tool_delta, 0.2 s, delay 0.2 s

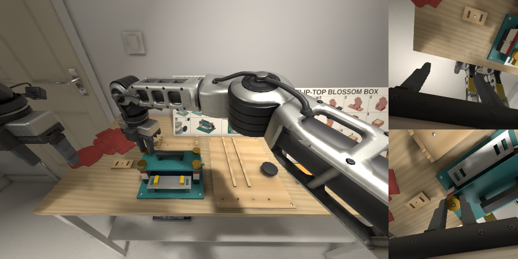R -162 326 313, 0 100 0, 93 0 -36, 25. L -336 244 201, 0 100 0, 100 0 1, 87. Base. Head 0 37. Camera 435, 0 61 80, 100 0 0

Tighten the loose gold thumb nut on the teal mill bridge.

R501500501500500534475 L500500500 B500500500 E499500
